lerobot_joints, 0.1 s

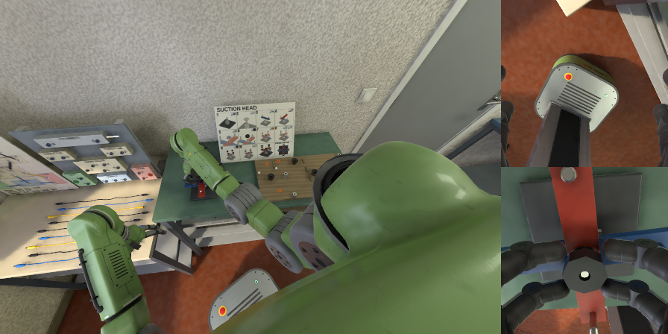R joints -10 16 47 44 129 136 -100, 587 -104 77, 0 0 -100, -51 -86 0, 26, tips 18 -21 130, 18 21 131, -18 21 131, -18 -21 131. L joints -1 -33 79 64 124 142 -116, 435 191 70, 0 0 -100, 48 -88 0, 126, tips 18 74 147, 18 -74 147, -18 -74 147, -18 74 147. Torso joints 746. Base. Head -35 52. Camera 95 -43 736, 51 -36 -79, -57 -82 0
{"right_j1.pos": -10.5, "right_j2.pos": 15.6, "right_j3.pos": 47.3, "right_j4.pos": 43.9, "right_j5.pos": 128.8, "right_j6.pos": 136.0, "right_j7.pos": -100.1, "right_grip.pos": 20, "right_thumb_x.pos": 18.3, "right_thumb_y.pos": -20.7, "right_thumb_z.pos": 130.2, "right_index_x.pos": 18.4, "right_index_y.pos": 20.9, "right_index_z.pos": 130.5, "right_middle_x.pos": -18.4, "right_middle_y.pos": 21.0, "right_middle_z.pos": 130.6, "right_ring_x.pos": -18.4, "right_ring_y.pos": -20.6, "right_ring_z.pos": 130.7, "left_j1.pos": -1.2, "left_j2.pos": -33.1, "left_j3.pos": 79.1, "left_j4.pos": 64.1, "left_j5.pos": 124.2, "left_j6.pos": 142.5, "left_j7.pos": -116.0, "left_grip.pos": 100, "left_thumb_x.pos": 18.4, "left_thumb_y.pos": 74.0, "left_thumb_z.pos": 146.6, "left_index_x.pos": 18.4, "left_index_y.pos": -74.1, "left_index_z.pos": 146.5, "left_middle_x.pos": -18.4, "left_middle_y.pos": -74.1, "left_middle_z.pos": 146.5, "left_ring_x.pos": -18.4, "left_ring_y.pos": 74.1, "left_ring_z.pos": 146.5, "t1.pos": 746.2, "forward.pos": 0.0, "left.pos": 0.0, "turn_left.pos": 0.0, "pan.pos": -34.9, "tilt.pos": 51.6}

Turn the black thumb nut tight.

{"right_j1.pos": -10.5, "right_j2.pos": 15.6, "right_j3.pos": 47.3, "right_j4.pos": 44.0, "right_j5.pos": 128.6, "right_j6.pos": 136.2, "right_j7.pos": -99.7, "right_grip.pos": 18, "right_thumb_x.pos": 18.3, "right_thumb_y.pos": -18.7, "right_thumb_z.pos": 130.2, "right_index_x.pos": 18.4, "right_index_y.pos": 17.9, "right_index_z.pos": 130.5, "right_middle_x.pos": -18.4, "right_middle_y.pos": 18.0, "right_middle_z.pos": 130.6, "right_ring_x.pos": -18.4, "right_ring_y.pos": -17.6, "right_ring_z.pos": 130.7, "left_j1.pos": -1.2, "left_j2.pos": -33.1, "left_j3.pos": 79.1, "left_j4.pos": 64.1, "left_j5.pos": 124.2, "left_j6.pos": 142.5, "left_j7.pos": -116.0, "left_grip.pos": 100, "left_thumb_x.pos": 18.4, "left_thumb_y.pos": 74.0, "left_thumb_z.pos": 146.6, "left_index_x.pos": 18.4, "left_index_y.pos": -74.1, "left_index_z.pos": 146.5, "left_middle_x.pos": -18.4, "left_middle_y.pos": -74.1, "left_middle_z.pos": 146.5, "left_ring_x.pos": -18.4, "left_ring_y.pos": 74.1, "left_ring_z.pos": 146.5, "t1.pos": 746.2, "forward.pos": 0.0, "left.pos": 0.0, "turn_left.pos": 0.0, "pan.pos": -34.9, "tilt.pos": 51.6}
